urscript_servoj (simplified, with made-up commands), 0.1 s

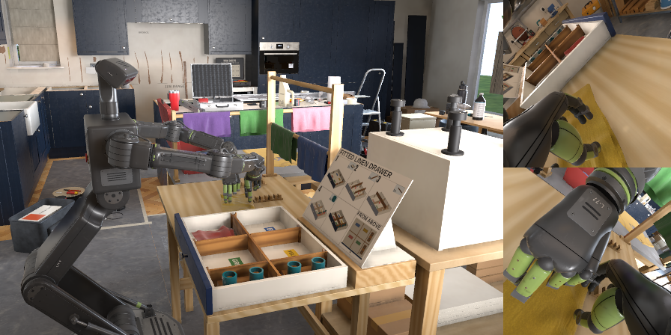R joints 79 12 -94 56 108 -46 -40, 585 31 42, 1 2 -100, 29 96 2, 38, tips 15 20 124, 24 73 125, 7 73 125, -10 40 66, -21 39 60. L joints 78 28 -94 73 120 -63 -74, 493 61 39, -1 -1 -100, 28 96 -1, 39, tips 15 -20 125, 24 -74 125, 6 -74 125, -9 -40 66, -21 -39 60. Torso joints 378. Base. Camera -101 -1676 717, 36 89 -28, 93 -38 0
right: servoj([1.3795, 0.2058, -1.6489, 0.9736, 1.8862, -0.8047, -0.6911])
right: rq_move(154)
right: set_thumb([0.015, 0.020, 0.124])
right: set_index([0.024, 0.073, 0.125])
right: set_middle([0.007, 0.073, 0.125])
right: set_ring([-0.010, 0.040, 0.066])
right: set_little([-0.021, 0.039, 0.060])
left: servoj([1.3647, 0.4893, -1.6394, 1.2674, 2.0884, -1.0942, -1.2856])
left: rq_move(152)
left: set_thumb([0.015, -0.020, 0.125])
left: set_index([0.024, -0.074, 0.125])
left: set_middle([0.006, -0.074, 0.125])
left: set_ring([-0.009, -0.040, 0.066])
left: set_little([-0.021, -0.039, 0.060])
set_torso([0.378])
set_base([0.000, 0.000, 0.0000])

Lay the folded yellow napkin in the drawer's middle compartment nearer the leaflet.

right: servoj([1.3765, 0.2136, -1.6462, 0.9772, 1.8865, -0.8078, -0.6961])
right: rq_move(153)
right: set_middle([0.006, 0.074, 0.125])
right: set_ring([-0.010, 0.041, 0.066])
left: servoj([1.3610, 0.4821, -1.6376, 1.2623, 2.0855, -1.0907, -1.2846])
left: set_thumb([0.015, -0.020, 0.124])
left: set_index([0.025, -0.074, 0.126])
